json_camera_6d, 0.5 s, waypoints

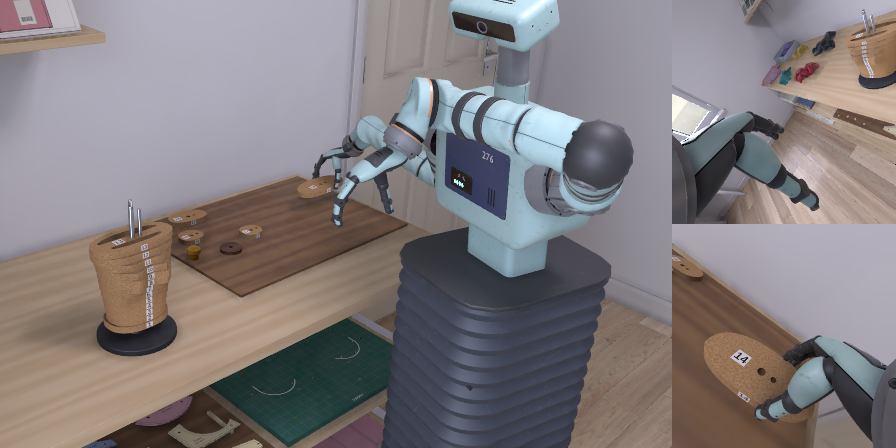R -28 -121 2197, -24 94 24, -73 -34 59, 65, tips 13 0 105, 17 79 106, 3 78 105. L 44 -17 1249, -6 90 42, 86 -17 48, 81, tips 13 10 103, 18 -89 104, 3 -90 105. Base. Camera 1668, 6 -90 -42
{"right": {"position": [-0.028, -0.121, 2.197], "rotation": [-0.638, 0.037, -0.769, -0.733, -0.335, 0.592], "gripper": 0.065, "thumb": [0.013, 0.000, 0.105], "index": [0.017, 0.079, 0.106], "middle": [0.003, 0.078, 0.105]}, "left": {"position": [0.044, -0.017, 1.249], "rotation": [-0.504, -0.395, 0.768, 0.861, -0.165, 0.480], "gripper": 0.081, "thumb": [0.013, 0.010, 0.103], "index": [0.018, -0.089, 0.104], "middle": [0.003, -0.090, 0.105]}, "base": [0.000, 0.000, 0.000]}

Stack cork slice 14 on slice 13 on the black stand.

{"right": {"position": [-0.142, -0.143, 2.042], "rotation": [-0.636, 0.034, -0.771, -0.734, -0.334, 0.591], "gripper": 0.051, "thumb": [0.014, 0.020, 0.106], "index": [0.017, 0.068, 0.107], "middle": [0.003, 0.068, 0.104]}, "left": {"position": [0.043, -0.017, 1.248], "rotation": [-0.504, -0.395, 0.768, 0.861, -0.165, 0.481], "gripper": 0.081, "thumb": [0.013, 0.010, 0.103], "index": [0.018, -0.089, 0.104], "middle": [0.003, -0.090, 0.105]}, "base": [0.000, 0.000, 0.000]}
